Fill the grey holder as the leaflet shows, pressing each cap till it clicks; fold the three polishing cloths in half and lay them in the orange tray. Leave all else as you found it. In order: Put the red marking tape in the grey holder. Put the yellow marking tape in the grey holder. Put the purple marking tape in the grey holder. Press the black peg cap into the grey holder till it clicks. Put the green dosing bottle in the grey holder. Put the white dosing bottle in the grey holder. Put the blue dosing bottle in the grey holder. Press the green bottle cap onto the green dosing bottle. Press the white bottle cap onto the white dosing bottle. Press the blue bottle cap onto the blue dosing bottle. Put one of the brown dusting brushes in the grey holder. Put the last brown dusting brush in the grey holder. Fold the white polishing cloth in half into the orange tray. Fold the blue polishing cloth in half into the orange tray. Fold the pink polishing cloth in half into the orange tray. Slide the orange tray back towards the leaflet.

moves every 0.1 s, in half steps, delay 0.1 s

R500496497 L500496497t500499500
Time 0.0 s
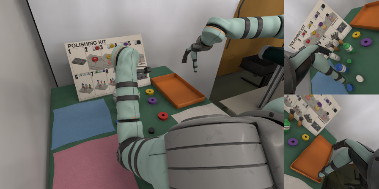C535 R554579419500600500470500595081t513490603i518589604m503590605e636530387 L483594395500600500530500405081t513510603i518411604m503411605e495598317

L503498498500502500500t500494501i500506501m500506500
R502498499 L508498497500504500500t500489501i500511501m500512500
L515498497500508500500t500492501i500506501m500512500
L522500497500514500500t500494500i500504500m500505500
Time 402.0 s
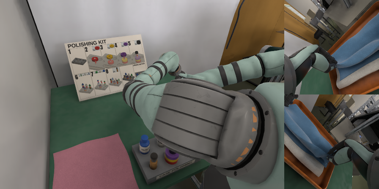C535 R570619387500600500589500545000t515538602i518549605m503543604e612543353 L553618432499600505413502450000t509469603i517463604m503455603e497574357

R510502500 L510502500
R507500500 L508500501
R507500500 L506498501
R504500499 L504498499
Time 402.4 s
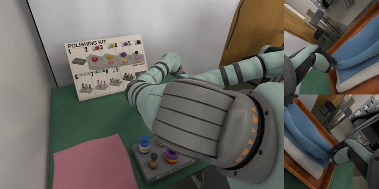C535 R571620388500600500589500545000t515538602i518549605m503543604e613544353 L554618433499600505413502450000t509469603i517463604m503455603e499574357

hold
R503498498
hold
hold
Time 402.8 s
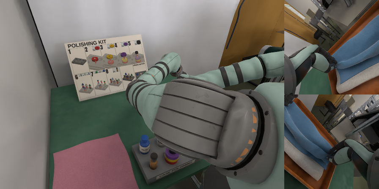C535 R571620388500600500589500545000t515538602i518549605m503543604e613544353 L555619433499600506413502450000t509469603i517463604m503455603e499574357

R500496497
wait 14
L499494496
R500494497 L497492495
L494492495
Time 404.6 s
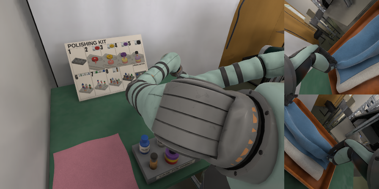C535 R571620388500600500589500545000t515538602i518549605m503543604e613544353 L554618433499600506413502450000t509469603i517463604m503455603e498574357

R499494496 L491490491
R498492494 L489490491
R498494494 L486492490
R498496494 L483494490
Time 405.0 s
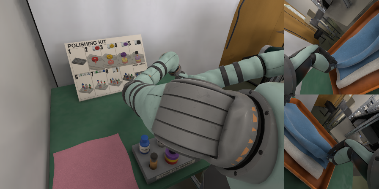C535 R570619387500600500589500545000t515538602i518549605m503543604e612543353 L551617431499600506413502450000t509469603i517463604m503455603e495574356

R499502496 L486500490
R499506496 L490506492
R502508496 L494510495
R503506498 L498512497
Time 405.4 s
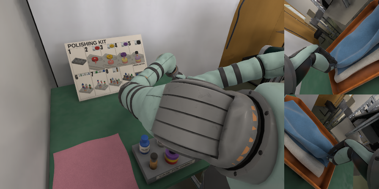C535 R570621386500600500589500545000t515538602i518549605m503543604e612545353 L549619430499600506413502450000t509469603i517463604m503455603e493575354

R504506499 L500510497
R504506499 L502506496
R502504499 L503504498
R500502497 L503504498
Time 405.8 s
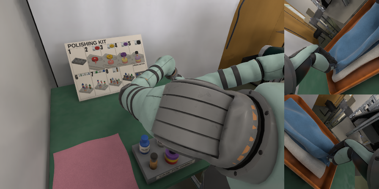C535 R570623387500600500589500545000t515538602i518549605m503543604e612546353 L549622430499600505413502450000t509469603i517463604m503455603e493576354

R502500496
L500498497
L500498497
hold
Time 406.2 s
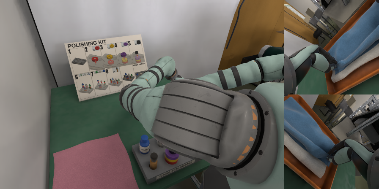C535 R570623387500600500589500545000t515538602i518549605m503543604e612546353 L549622430499600506413502450000t509469603i517463604m503455603e494577354

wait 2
Rt500510496i499490496m501497498 Lt505487496i499509496m501500500
Rt499498500i499499499m500506500 Lt504498499i500496500m500493501
Rt498484502i499510500m500514501 Lt504510501i501482502m500487502
Rt498479502i500513500m500518501 Lt504515502i501476502m500484502
Rt499481502i500513501 Lt503516502i500480501
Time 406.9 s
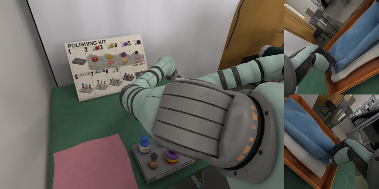C535 R570623387500600500589500545010t513530603i517553605m503552605e612546353 L549622430499600506413502450010t511473603i518453605m503446605e494577354

Lt501509501i500488500
Rt500496500i500502500 Lt500503500
Rt500499500 Li500498500
hold
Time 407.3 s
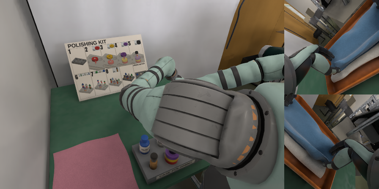C535 R570623387500600500589500545034t513516604i518562605m504562605e612546353 L549622430499600506413502450034t513484605i518437606m504437606e494577354

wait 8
R502494499 L503492498
R502490499 L503488498
R503482498 L500482497
R503476498e507494503 L500476497
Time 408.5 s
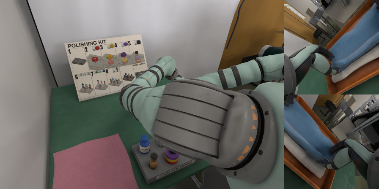C535 R570621387500600500589500546034t513516604i518562605m504562605e612545353 L549620430499600505413502450035t513484605i518437606m504437606e493576354

R503470498 L503470498
R503464498 L502464499
R500456497 L497456500
R500452497 L496452501
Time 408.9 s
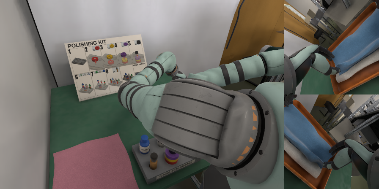C535 R570614387500600500589500546034t513516604i518562605m504562605e614540354 L548613431499600506413502450035t513484605i518437606m504437606e492573355

R500450497 L497454502
R500454497 L497456502
R502458499 L496458501
R500462497 L497462500
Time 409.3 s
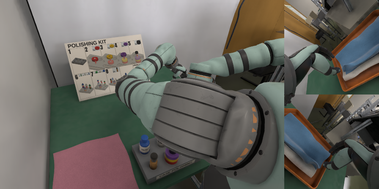C535 R570604387500600500589500545034t513516604i518562605m504562605e614533354 L547604432499600506413502450035t513484605i518437606m504437606e490568357

R500468497 L498468501
R500472497 L498472501
R500476497 L497478500
R503482498 L499482498
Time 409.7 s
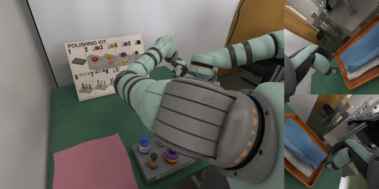C535 R570598387500600500589500545034t513516604i518562605m504562605e615528354 L546598432499600506413502450035t513484605i518437606m504437606e490565358

R503486498 L502486499
R500490497 L502490499
hold
L500494497
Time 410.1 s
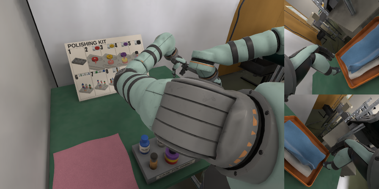C535 R570597387500600500589500545034t513516604i518562605m504562605e615527354 L546597433499600506413502450035t513484605i518437606m504437606e490565358

hold
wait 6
R506496501500498500500t500498500i500502500m500502500 L502496499500498500500t500501500i500499500m500498500
R508496504500496500500t500496500i500504500m500504500 L503496500500494500500t500504500i500496500m500496500
R513498508500494500500 L506496501500490500500
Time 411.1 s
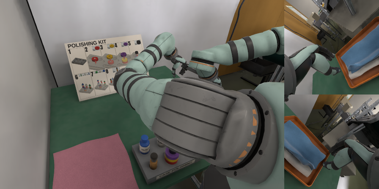C535 R570597387500600500589500546036t513515604i518563605m504563605e615527354 L546597433499600505414502449036t513485605i518436606m504436606e490564358

R518498515500490500500 L505496504500488500500
R523496523501486502500e530506508 L507498507500484500500t500501500
R528496526501484502500 L509498509499478498500
R535496532500482500500 L509496513497474500500
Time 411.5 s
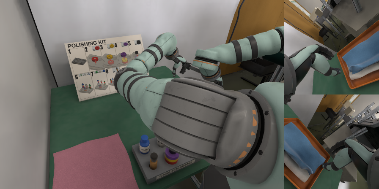C535 R575597392500600500583500555042t513512604i518566605m504566605e621527355 L547597435499600504422502438042t513488605i518433606m504434606e490564359

R536496538500478500500 L510496515499470498500
R538498540500476500500 L510496515499468498500
R539498538502476499500 L509496513499470498500
R538496537503478500500 L509496513500470500500
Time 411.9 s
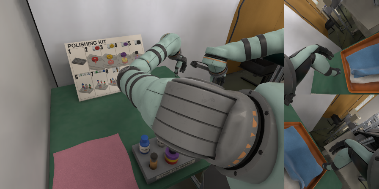C535 R583597402500600500572500569042t513512604i518566605m504566605e630527357 L549597439500600502439502421042t513488605i518433606m504434606e493563360

R533496533501480502500 L508496511500472500500
R531496530500482500500 L508496511499476498500
R528496526500484500500 L507496510499478498500
R523498523501486502500 L506496508500482500500
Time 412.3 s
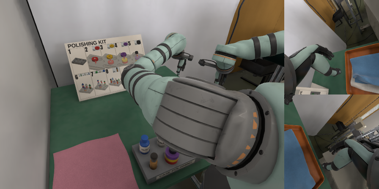C535 R589597408500600500563500578042t513512604i518566605m504566605e637527357 L550597442500600501453501412042t513488605i518433606m504434606e496562362

R520498518501488502500 L506496505500484500500
R518496515500490500500 L505496504500488500500
R512496511502492499500 L504496502500490500500
R509496506 L503496500
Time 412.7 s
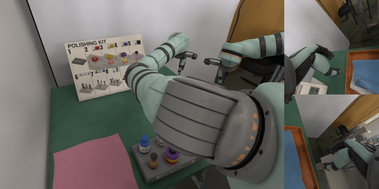C535 R593597413500600500556500583042t513512604i518566605m504566605e641527357 L551597443500600501464501407042t513488605i518433606m504434606e499562362

R504496502500498500500 L502496499500496500500
R503498500
hold
hold
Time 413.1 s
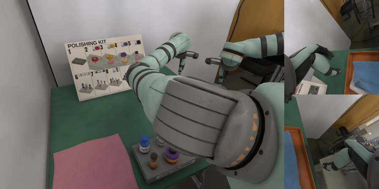C535 R593597414500600500554500584042t513512604i518566605m504566605e642528357 L552597444500600501466501406042t513488605i518433606m504434606e499562363

hold
B500500502
B500499508
R500496497 B499499518
B498498527
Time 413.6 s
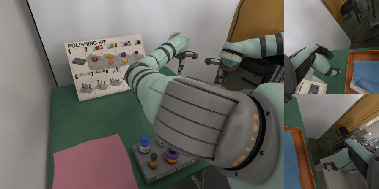C535 R591597414500600500553500585042t513512604i518566605m504566605e639528358 L549597443500600501468501405042t513488605i518433606m504434606e497562360

B498497536
B498497544
B497497552
B497496559
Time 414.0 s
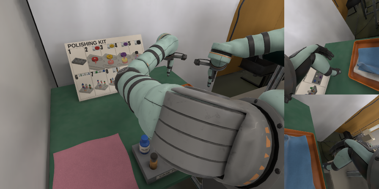C535 R575597413500600500542500591042t513512604i518566605m504566605e628528365 L529597437500600501480501402042t513488605i518433606m504434606e487562348

B497495564
B496495569
B496495574
B496495577
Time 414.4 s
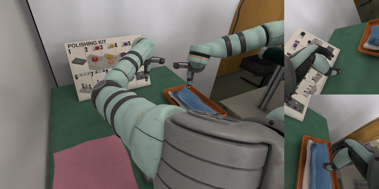C535 R544597407500600500520500598042t513512604i518566605m504566605e609528372 L494597420500600501503501400042t513488605i518433606m504434606e475562325

B496494579
B496494579
B496494578
B496495576
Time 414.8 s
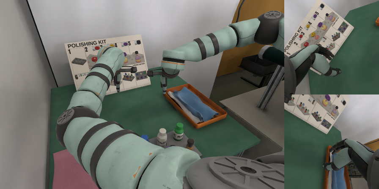C535 R514597393500600500496500600042t513512604i518566605m504566605e586528375 L462597393500600501527501404042t513488605i518433606m504434606e467562297

B496495575
B496495571
B497495566
B497496559
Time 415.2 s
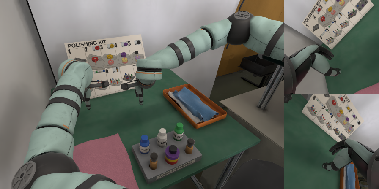C535 R493597376500600500476500597042t513512604i518566605m504566605e565528372 L442597367500600501546501411042t513488605i518433606m504434606e466562270

B497496553
B497496546
B498497538
B499498529
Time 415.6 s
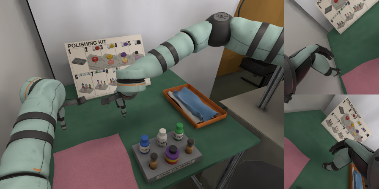C535 R479597361500600500461500592042t513512604i518566605m504566605e552528368 L431597343500600501559501419042t513488605i518433606m504434606e469562253

B499499519
B499500510
hold
hold
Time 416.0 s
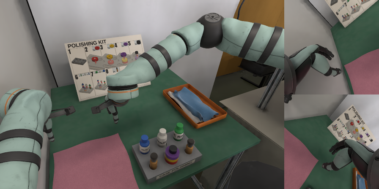C535 R475597355500600500456500590042t513512604i518566605m504566605e549528367 L427597335500600501563501422042t513488605i518433606m504434606e470562248

hold
hold
hold
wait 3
R503500500 L503500500
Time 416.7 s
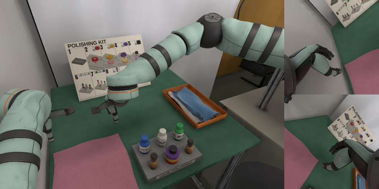C535 R475597355500600500457500590042t513512604i518566605m504566605e549528367 L428597335500600501563501422042t513488605i518433606m504434606e470562248

R503504500 L503504500
R503510500 L504508499
R503516500 L504514499
R502522499 L503520500
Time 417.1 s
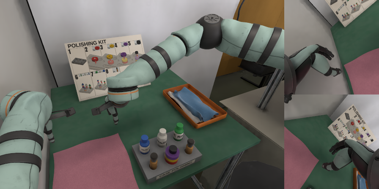C535 R475599355500600500457500590042t513512604i518566605m504566605e548529367 L428599335500600501563501422042t513488605i518433606m504434606e470563248

R502526499 L502526499
R503532500 L503534498
R504540499 L504540499
R503542500 L502542499
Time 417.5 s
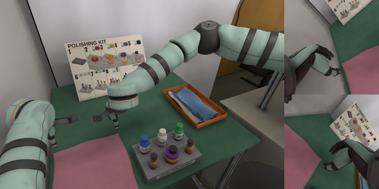C535 R475608355500600500457500590042t513512604i518566605m504566605e547534366 L428608335500600501563501422042t513488605i518433606m504434606e472567249

R503544500 L503542500
R502544499 L504542499
R503544500 L503542498
R504544499e492528486 L502544499
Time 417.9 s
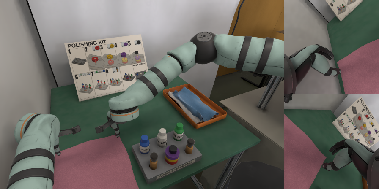C535 R475618355500600500457500590042t513512604i518566605m504566605e546542364 L428618335500600500563501422042t513488605i518433606m504434606e474571250

R503542500e494526485 L503544500
R502540499 L504540499
R502536499 L504534499
R503520500 L502520499
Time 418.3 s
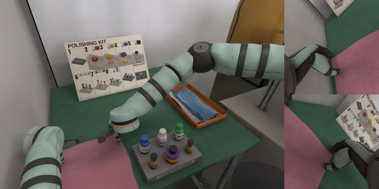C535 R475627355500600500457500590042t513512604i518566605m504566605e545547361 L428627335500600501563500422042t513488605i518433606m504434606e476574252

hold
hold
Li500501500
Rt500504500i500498500m500498500 Lt500497500i500503500m500503500
Rt500506500i500495500m500495500 Lt500495500i500505500m500505500
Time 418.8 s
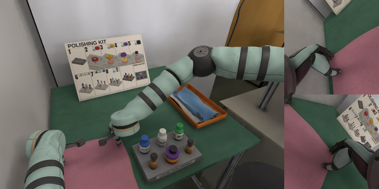C535 R475628355500600500456500590041t513512604i518566605m504566605e545548361 L428628335499600501563501422041t512488605i518434606m504434605e476574252

Li500505500
Rt500501500 Li500506500m500505500
Ri500495500m499500500 Lt500499500i500506500m500505500
Rm500501500 Li500506500m500506500
Rt500501500i500495500 Li500507500
Rt500504500i500497500m500499500 L503504498i500508500m500506500
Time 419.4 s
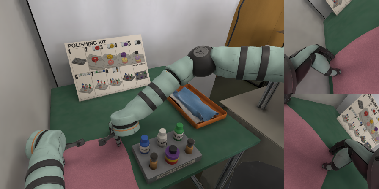C535 R475628356500600500457500590040t513511605i518564605m504565605e545548361 L427628336499600501563501422038t512489605i518439606m504437606e476574252

Rt500512499i500493499m500496500 Lt500498500i500504499m500502499
Rt501520496i499488497m500494499 Lt501489499i500510498m500503499
Rt501523495i499485497m500493499 Lt501481497i500516496m500505498
Rt502520495i499487497m500493498 Lt502476495i499518495m500507498
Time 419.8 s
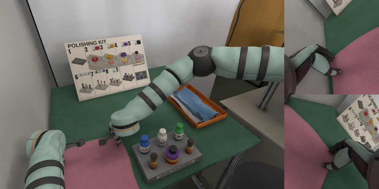C535 R475628355500600500457500590027t513520604i517557604m504562605e545548361 L428628335499600501563501422032t512486605i518442606m504442605e476574252

R503504500t501513497i500492499m500492499 Li499514495m500506498
Rt500507498i500495499m500492499 Lt502482495i500508497m500505499
R503502498t500505499i500496499m500492499 Li500505499m500505500
Rt500506498i500495498m500491499 Lt501490497i500506499m500504500
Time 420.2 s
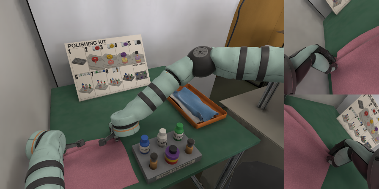C535 R474628356500600501457499590005t515535600i517548603m504558604e545548361 L427628335500600501563501422005t513470602i517456602m504450603e476574252

Lt501489496i500507498m500504499
Rt500506498i500493498m500493499 Lt502488496i500508497m500504499
Rt500507498m500493499 Lt502487496i499509497
Lm500503500
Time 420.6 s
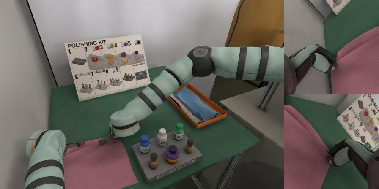C535 R475628356500600501456499590003t515535601i517548603m504555604e545548361 L427628335500600501563501422001t513469602i518456603m504454603e476574252

Ri500492498m500492499 Li499510497m500503500
Rt500508497 Lt502486495i499511497m500503500
Rt500509497i499491497m500492498 L503502498i499511496m500503499
Rm500491498 Lt502484494i499512495m500504499
Rt500510496i499491496
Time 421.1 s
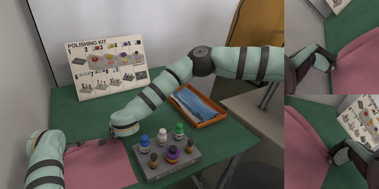C535 R474628356500600501456499590003t514535601i517547604m504553604e545548361 L428628336500600501563501422001t512470603i516457604m503456603e476574252

Ri500490496 Lt503483494
Li502512495
Lm501503499
R505502497 L502502496t503482494i501513495m501504499
R505494497t500510496 L503492498
R503482498m500492498 L505482497t502482493i498514494
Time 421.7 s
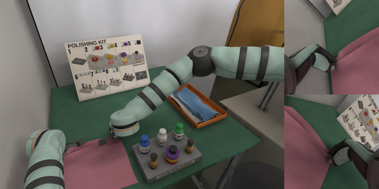C535 R475628356500600500456500590001t515535602i518547604m503551604e545547361 L427628335500600501563501422000t513470604i519458605m504457604e476574252

R502472499t500511496i499490496 L503474498t502481492m500506497
R504468499i499489496 L504468499
R504472499m501497499 L504470499
R503476500t500512495i499488496m501497499 L504474499
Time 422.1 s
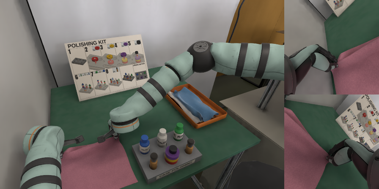C535 R475622355500600500456500590000t515536602i518547605m503546603e545543363 L428622335500600501563501422000t514470604i520459605m504457604e475573250

R503478500 L504478499
R503480500i498488495m500497499 L503480500
R502486499t500513494i498488495 L503484500
R502488499m500497499 L504486499
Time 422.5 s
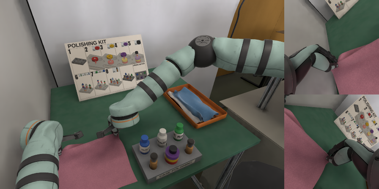C535 R474619355500600500456500590000t514535602i517546605m504544603e546540363 L428619335500600501563501422000t514470604i520459605m504457604e474571250

R503490500t501514494i500487495
L502492499
R503496500
Rm500497499
